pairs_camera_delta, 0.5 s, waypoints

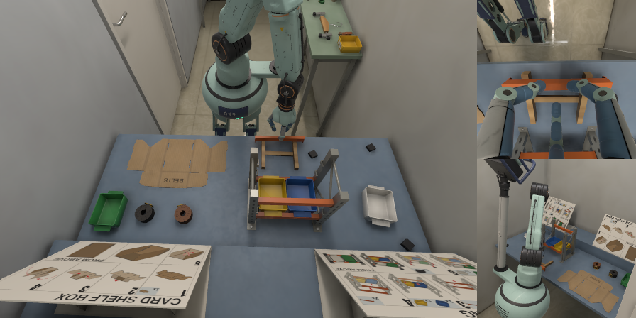R 181 -118 960, 2 52 85, 84 45 -30, 40, tips 0 -28 147, 24 14 147, -24 14 147. Base. Camera 842, -2 -52 -86

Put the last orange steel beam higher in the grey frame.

position x=+2 y=+20 z=+32 rotation rx=+0.1 ry=-0.7 rz=-1.0 grip=+1 thumb thumb_x=+0 thumb_y=-1 thumb_z=+0 index index_x=+0 index_y=+0 index_z=+0 middle middle_x=+0 middle_y=+0 middle_z=+0 | base forward=+0 left=+0 turn_left=+0.0
